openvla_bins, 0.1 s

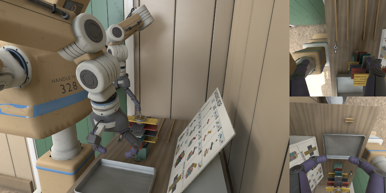R -75 152 504, 7 85 52, -96 -8 25, 52, tips 0 -34 133, 0 34 133. L -105 48 849, 2 94 33, 97 7 -25, 126, tips 0 83 141, 0 -82 142. Base. Camera 465, 0 -96 -29

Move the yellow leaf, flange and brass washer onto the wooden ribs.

128 128 128 128 128 128 105 128 128 128 128 128 128 137 121 115 130 128 128 255 128 128 128 128 128 128 128 128 128
